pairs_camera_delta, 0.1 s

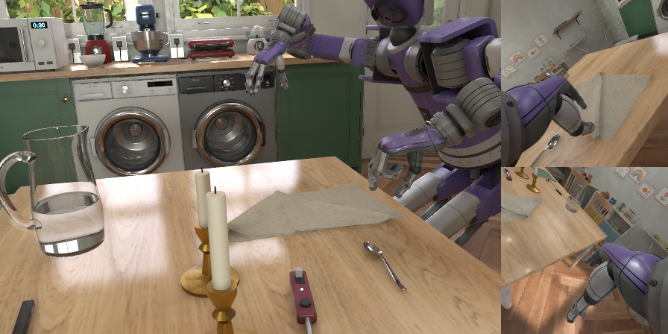R 58 -233 1360, 4 95 30, -81 21 -55, 96, tips 15 -12 123, 21 106 124, 4 106 125, -13 107 122. L 260 39 878, -22 92 34, 96 27 -11, 19, tips 15 -23 124, 15 -70 126, 7 -44 74, -10 -41 66. Camera 375, -4 -95 -30

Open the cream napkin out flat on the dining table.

L: position x=+6 y=+15 z=-9 rotation rx=+0.1 ry=+2.9 rz=+0.9 grip=-1 thumb thumb_x=+0 thumb_y=+0 thumb_z=+0 index index_x=+0 index_y=+0 index_z=+0 middle middle_x=+0 middle_y=+0 middle_z=+0 ring ring_x=+0 ring_y=+0 ring_z=+0
